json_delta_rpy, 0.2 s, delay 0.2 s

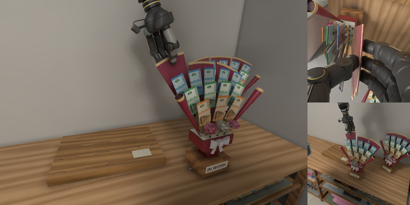R 717 -135 439, -18 -34 -92, 98 -5 -18, 0, tips 0 -10 176, 30 10 178, 0 10 177, -30 8 178. Base. Camera 188 232 490, 82 -47 -33, -49 -87 3

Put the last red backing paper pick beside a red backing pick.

{"arm": {"position": {"x": -1.4, "y": -0.5, "z": -4.4}}}
